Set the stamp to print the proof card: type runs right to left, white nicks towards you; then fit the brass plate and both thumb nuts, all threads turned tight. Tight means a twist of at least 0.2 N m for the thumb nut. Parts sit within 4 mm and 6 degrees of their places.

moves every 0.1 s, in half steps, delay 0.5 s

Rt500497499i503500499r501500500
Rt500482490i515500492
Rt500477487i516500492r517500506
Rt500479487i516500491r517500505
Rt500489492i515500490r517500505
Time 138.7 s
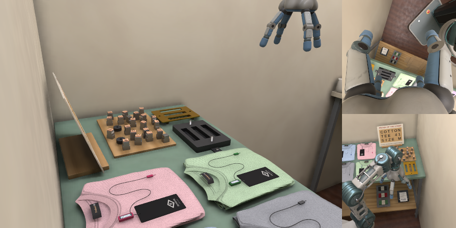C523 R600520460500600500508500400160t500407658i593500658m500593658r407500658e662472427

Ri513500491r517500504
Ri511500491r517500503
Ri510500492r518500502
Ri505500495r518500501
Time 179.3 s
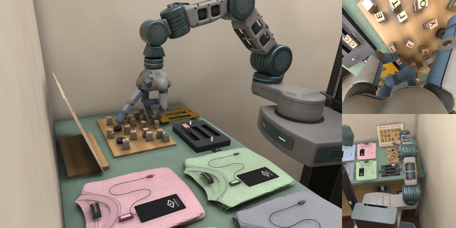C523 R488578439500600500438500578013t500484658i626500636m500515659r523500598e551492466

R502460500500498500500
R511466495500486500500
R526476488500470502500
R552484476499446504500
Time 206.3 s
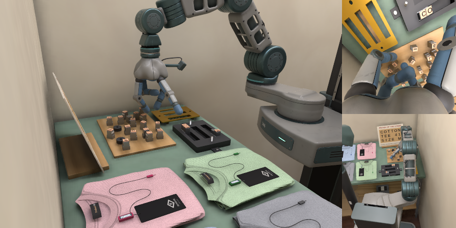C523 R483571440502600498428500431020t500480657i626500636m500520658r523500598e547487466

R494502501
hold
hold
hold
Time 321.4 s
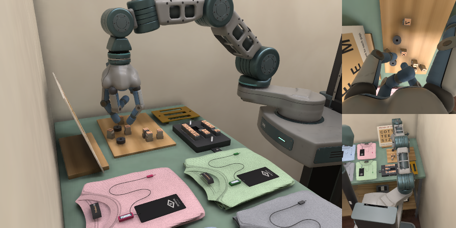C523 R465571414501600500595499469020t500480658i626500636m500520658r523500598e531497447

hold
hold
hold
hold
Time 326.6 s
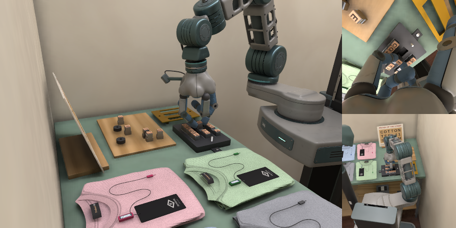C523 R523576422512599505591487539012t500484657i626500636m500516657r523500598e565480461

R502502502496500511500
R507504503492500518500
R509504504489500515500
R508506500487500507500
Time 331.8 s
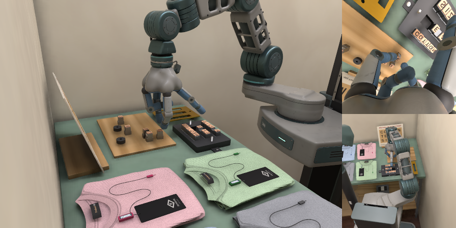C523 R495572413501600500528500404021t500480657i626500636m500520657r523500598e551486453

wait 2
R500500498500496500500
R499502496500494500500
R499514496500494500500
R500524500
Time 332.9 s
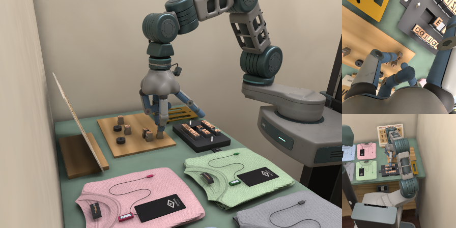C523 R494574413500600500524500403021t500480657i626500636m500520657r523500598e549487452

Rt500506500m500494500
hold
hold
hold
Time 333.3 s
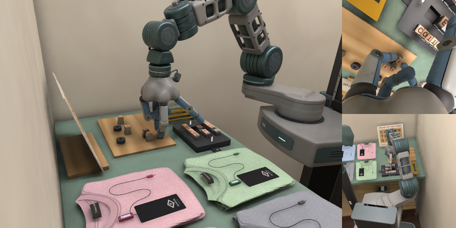C523 R494578413500600500524500403021t500480657i626500636m500520657r523500598e549488452

Rt500503500m500496500
Rt500504500m500494499
Rt500505499m500493498
Rt500506498m500492497
Rt500506497m500491496
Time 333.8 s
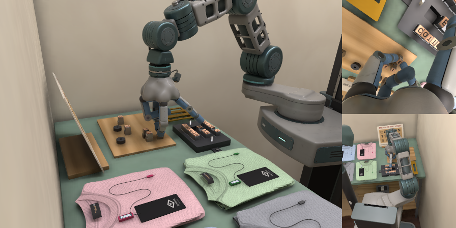C523 R494578413500600500524500403012t500485658i626500636m500516658r523500598e549488452

Rt500506496m500491495
hold
hold
R500488500
R500474500
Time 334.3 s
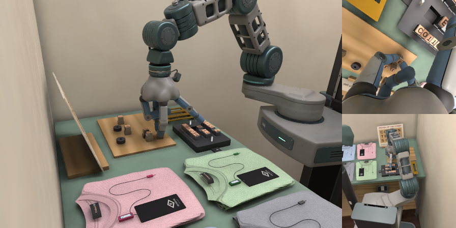C523 R494578413500600500524500403010t500486659i626500636m500515659r523500598e549487452

R500462500
R500460500
R505472503
R510486506
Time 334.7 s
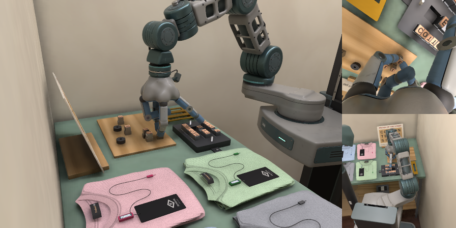C523 R494578413500600500524500403009t500486658i626500636m500515658r523500598e549488452

R512498510e513502512
R512504508
R507516505
R502528502
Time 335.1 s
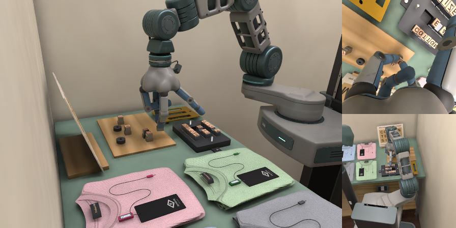C523 R494571413500600500524500403009t500486658i626500636m500515658r523500598e550485453

R500532500
R500528500
R502522500
R500514500
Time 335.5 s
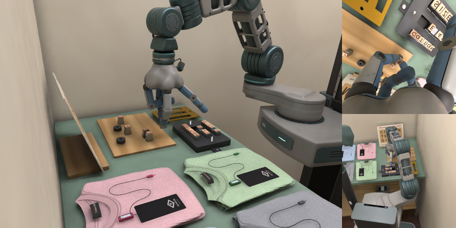C523 R496570415500600500524500403009t500486658i626500636m500515658r523500598e552485454

hold
hold
R500500500
hold
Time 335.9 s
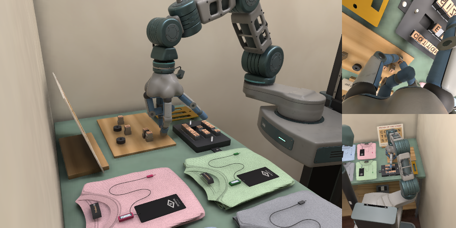C523 R496577415500600500524500403009t500486657i626500636m500515658r523500598e551486454

Rt500491500m500506500
Rt500490498m500507500
hold
Rt500495499m500505500
Rt500501501m500501500
Rt500503502m500499500
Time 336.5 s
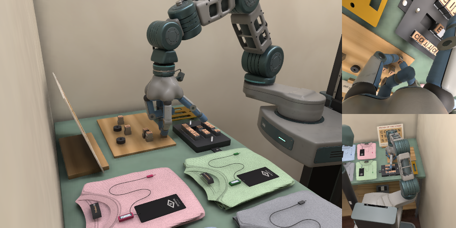C523 R496578415500600500524500403009t500486657i626500636m500515658r523500598e551487454

hold
hold
Rt500501500m500499499
hold
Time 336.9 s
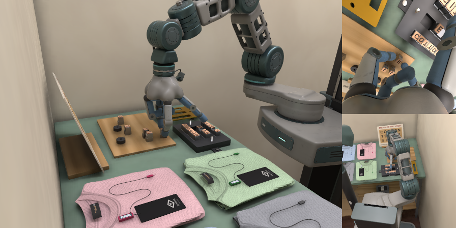C523 R496578415500600500524500403026t500476656i626500636m500521658r523500598e551487454

hold
hold
hold
hold
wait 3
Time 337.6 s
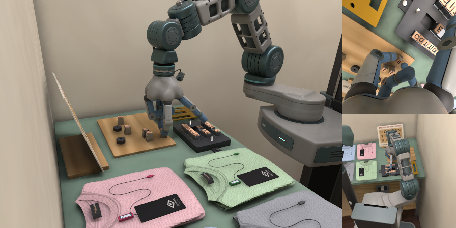C523 R496578415500600500524500403021t500480658i626500636m500519657r523500598e551487454

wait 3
R500484500
R500470500500502500500
R500470500500518500500
R500480500500540500500
R500488500500572500500
R500492502500600500500
R500494500500614500500
R500496500500618500500e503504503
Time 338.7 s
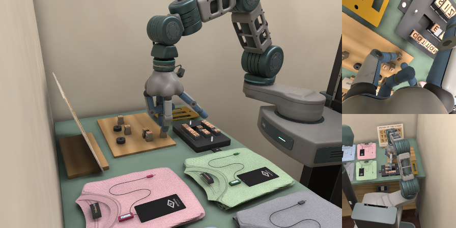C523 R496574415500600500522500402021t500480658i626500636m500519657r523500598e552486454

R498500502500618500500
R498504502500614500500
R500510500500588500500
R500512500500558500500
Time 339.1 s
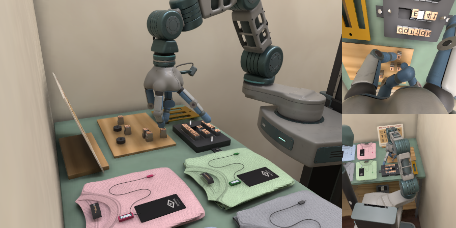C523 R496571415500600500465500406021t500480658i626500636m500520657r523500598e552485454

R500508500500530500500
hold
hold
hold
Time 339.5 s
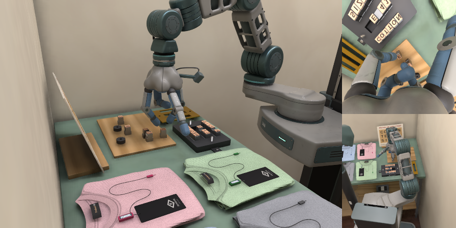C523 R496572415500600500407500462021t500480658i626500636m500520657r523500598e552485455

hold
hold
hold
R500512502500498500500
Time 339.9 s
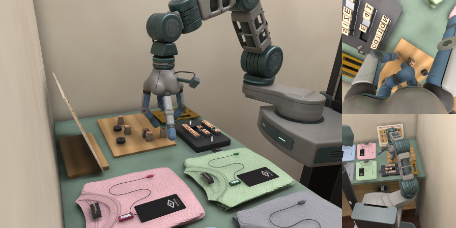C523 R496573415500600500402500481021t500480658i626500636m500520657r523500598e552485454

R500524502500496500500
R500526502
R500518502
R500510500
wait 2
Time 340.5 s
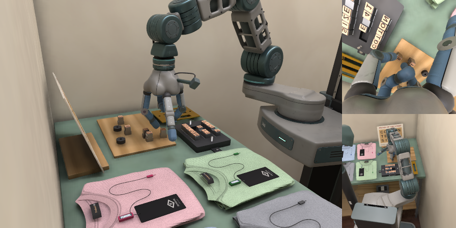C523 R496575415500600500402500479021t500480658i626500636m500520657r523500598e552485454

hold
Rt500505500m500496500
hold
Rt500504500
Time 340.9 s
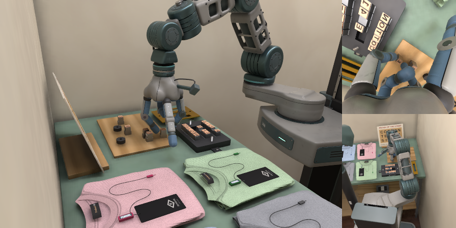C523 R496578415500600500402500479021t500480658i626500636m500520657r523500598e551486454

hold
Rm500498500
Rt500502499m500497500
Rm500496500
Rt500503499
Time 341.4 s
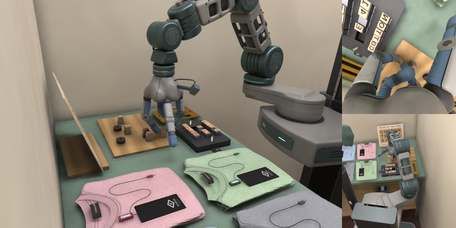C523 R496578415500600500402500479014t500483658i626500636m500517657r523500598e551486454

Rm500496499
Rt500503498m500496497
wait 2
R500488500
R500474500
R500462500
R502458502
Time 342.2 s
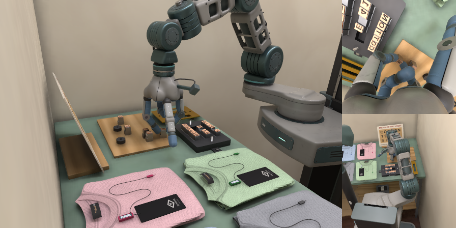C523 R496578415500600500402500479012t500484657i626500636m500516658r523500598e551486454

R513464505500498498500
R527476510501492496500
R554486521505486493500
R578492528504480489500
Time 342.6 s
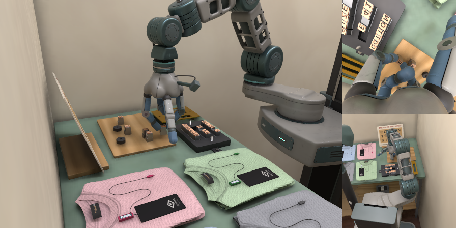C523 R496575415500600500402500479012t500484657i626500636m500516657r523500598e551485454

R589498533503480487500
R585504532503480487500
R565512525504484489500
R542518515503488493500e516504507
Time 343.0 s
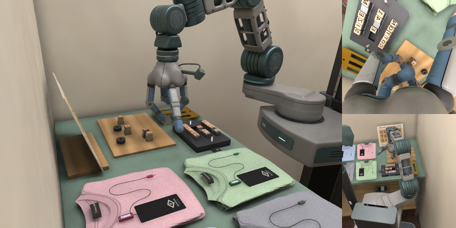C523 R500568417502600501403502475012t500484657i626500636m500516657r523500598e554483456

R518520508501494496500
R507520503
R500522500
R500520498
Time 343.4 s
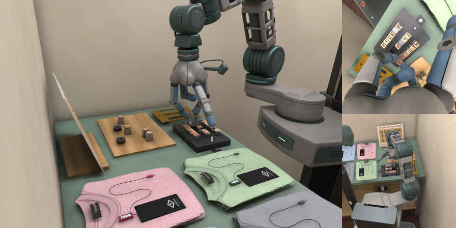C523 R518568423509599504408510461012t500484657i626500636m500516657r523500598e564478462

R500516500
R498512500
R498506500
hold
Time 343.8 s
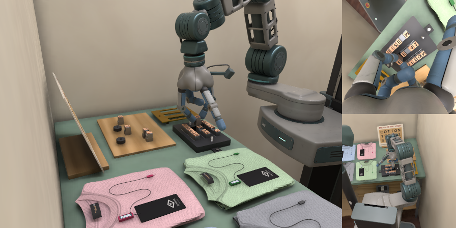C523 R522573425511599505410513458012t500484657i626500636m500516657r523500598e566479463

R498500498
R495500497
R493500497
R495500497500500502500
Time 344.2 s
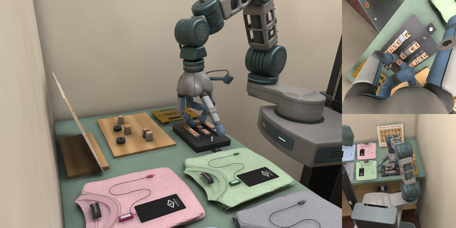C523 R522576425512599505410513458012t500484657i626500636m500516657r523500598e565480462

R502502502496500509500
R509504502491500516500
R509504504489500515500
R506504501487500507500
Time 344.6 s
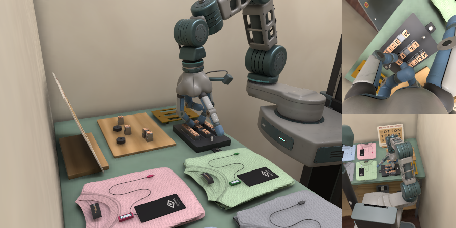C523 R521576424512599505410513458012t500484657i626500636m500516657r523500598e564480462

R504504499488500503500
R504502499
hold
R500502500498500498500
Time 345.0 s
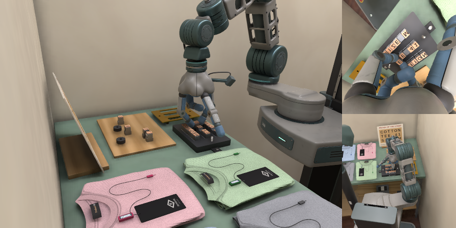C523 R522577424504600501410504458012t500484657i626500636m500516657r523500598e567479463

hold
R500500500500500500500
hold
hold
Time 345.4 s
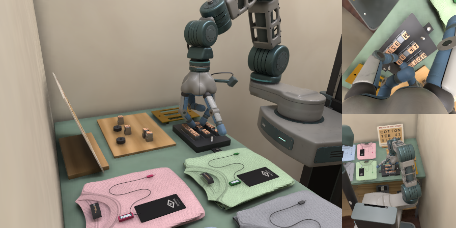C523 R522577424502600495409500458012t500484657i626500636m500516657r523500598e571478467

Rt500494501m500503500
Rt500490501m500505500
Rt500487501m500506500
Rt500494501m500503500
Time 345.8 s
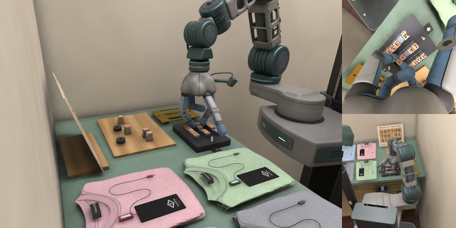C523 R522577424502600495409500458012t500484657i626500636m500516657r523500598e570478467

Rt500498502m500500501
Rt500501503m500498501
Rt500504503m500497501
Rt500505502
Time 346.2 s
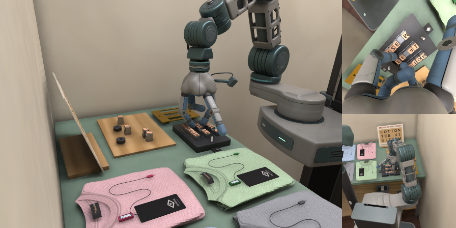C523 R522577424502600495409500458020t500479657i626500636m500519657r523500598e570478467

Rt500505500m500499500
Rt500503498m500501500
Rt500499498
Rt500497499
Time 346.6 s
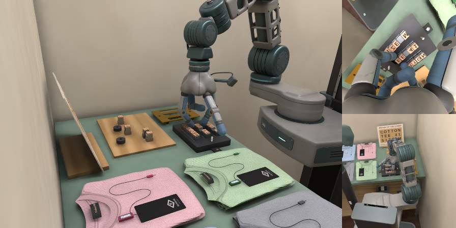C523 R522577424502600495409500457021t500479658i626500636m500519658r523500598e570478467

R500498500m500502500
R500486500t500498500
R500476500500504500500
R495476497500518500500
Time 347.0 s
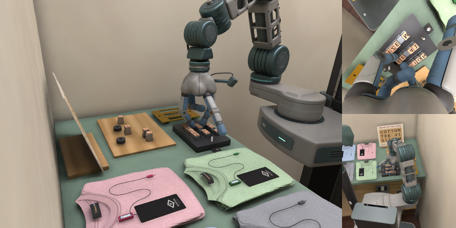C523 R522577424502600495409500458014t500484658i626500636m500518658r523500598e570478467

R489482494502536498500
R477488491503568497500
R466490487503594497500
R459492482503606495500
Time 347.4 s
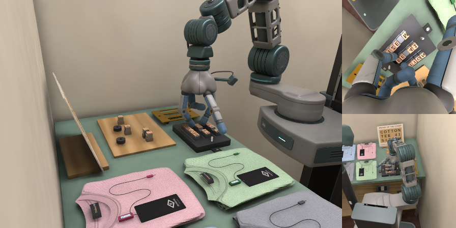C523 R522576424502600495409500458020t500481658i626500636m500519658r523500598e571477467

R454494479503610495500
R450496478503610497500e464518477
R450498478504610499500e464520475
R453498480504610499500e466518475
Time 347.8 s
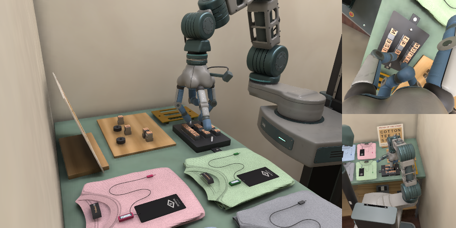C523 R519572423502600495400501493020t500480658i626500636m500520658r523500598e570477467

R453498480504610499500e466512475
R453500480502610500500e464516475
R450500478502610500500
R451502480502610500500
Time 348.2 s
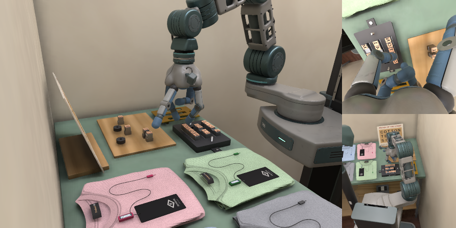C523 R509571419502600497425503566020t500480658i626500636m500520658r523500598e563479462

R454504479502602500500
R470504486502570502500
R487500495500536502500
R496500499500516502500
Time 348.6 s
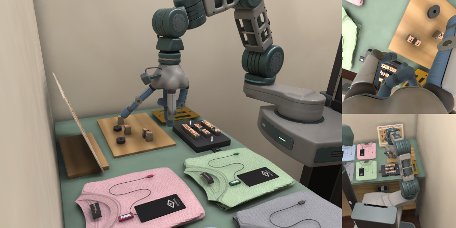C523 R499570415501600498496502600020t500480658i626500636m500520658r523500598e555483457

R496500499500512500500
R495502497500512500500
R495500497500514500500
R496500499500514500500
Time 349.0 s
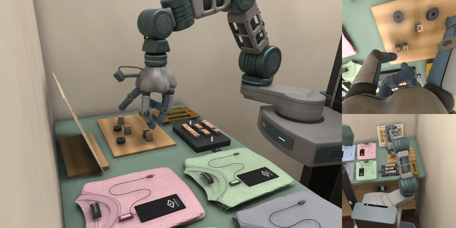C523 R491571411501600499555500584020t500480658i626500636m500520658r523500598e548486451

R496500499500514500500
R496502499500512500500
R495502497500512502500
R490500500500514500500
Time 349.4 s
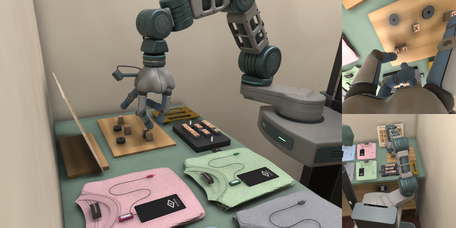C523 R490571411500600499563500578020t500480658i626500636m500520658r523500598e547486451

R486498501500514500500e489472480
R492500500500514500500e497448460
R504502491502512500500e508456455
R507502492502512500500e509478465
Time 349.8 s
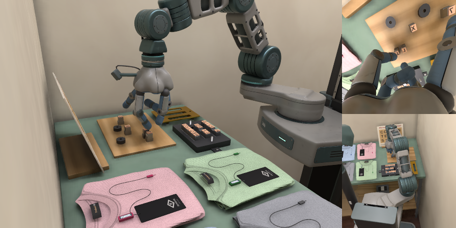C523 R489571410500600499570500571020t500480658i626500636m500520658r523500598e546487450

R498500500502514502500e506486470
R494504499500520500500e507488457
R492508493500526500500e509490441
R495508495502526500500e509494439
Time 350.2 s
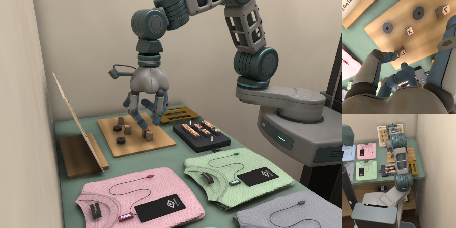C523 R487572410500600499577500564020t500480658i626500636m500520658r523500598e545481446

R496504499502516502500e506496462
hold
hold
hold
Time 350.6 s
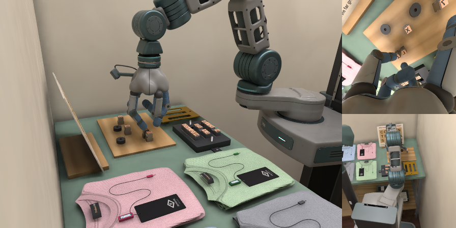C523 R487572410500600499584500553020t500480658i626500636m500520658r523500598e546478439

hold
hold
hold
hold
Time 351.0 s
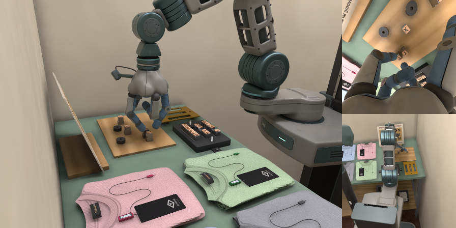C523 R486573409500600500589500545020t500480658i626500636m500520658r523500598e548477430

R502512500500498500500
R502524500500496500500
R502526500
R500520500
hold
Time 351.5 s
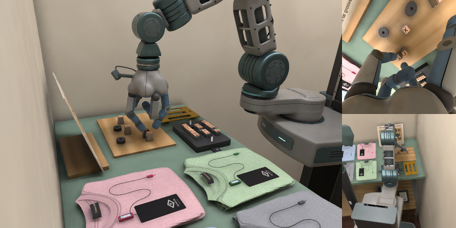C523 R486573409500600500589500545020t500480658i626500636m500520658r523500598e548477430

hold
hold
Rt500504500m500496500
hold
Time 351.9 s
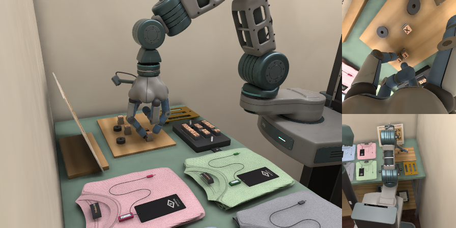C523 R486577409500600500588500547020t500480658i626500636m500520658r523500598e546477430

hold
hold
Rt500501499m500498499
Rt500502499m500497498
Rt500502498m500496497
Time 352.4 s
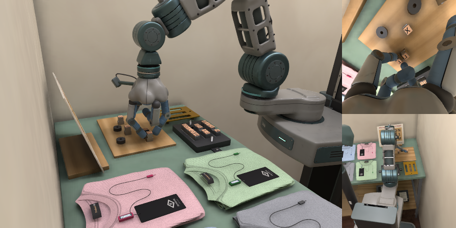C523 R486578409500600500588500547017t500482658i626500636m500518658r523500598e546477430

Rm500496497
Rt500503499m500495497
hold
hold
R500488500
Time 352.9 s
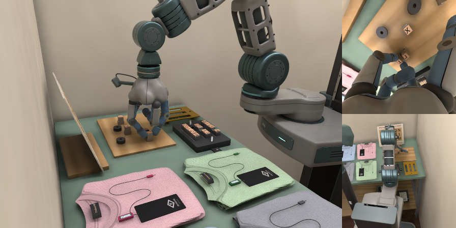C523 R486578409500600500588500547014t500484658i626500636m500517658r523500598e546477430

R500474500
R500464500
R500460500500496500500
R505468503500482500500
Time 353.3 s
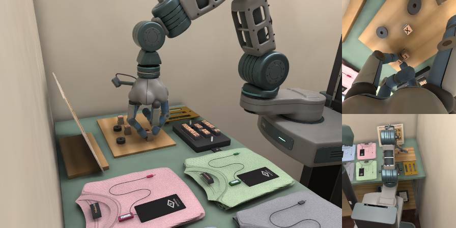C523 R486578409500600500588500547012t500484657i626500636m500516657r523500598e546477430

R512480508498464500500
R521488514498434500500
R531492518498406502500
R540492522497394505500
